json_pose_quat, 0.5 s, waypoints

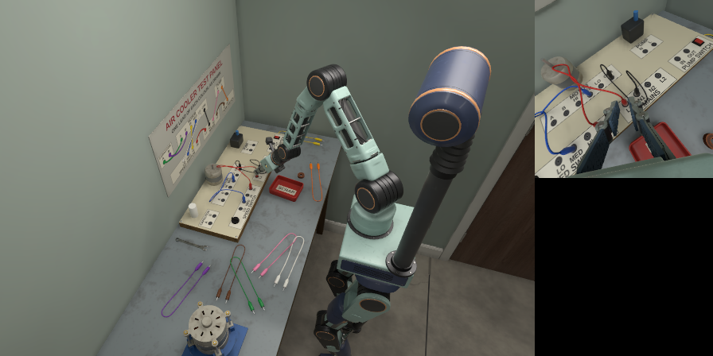R 518 -272 90, 54 -28 -79, -46 -89 0, 22. Base. Camera 89 813 1245, 24 -65 -72, -95 -32 -2
{"arm": {"position": [0.518, -0.272, 0.090], "rotation": [0.078, 0.920, -0.224, 0.313], "gripper": 0.022}, "base": [0.000, 0.000, 0.000]}

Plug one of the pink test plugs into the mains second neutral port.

{"arm": {"position": [0.472, -0.269, 0.147], "rotation": [0.078, 0.922, -0.297, 0.236]}}
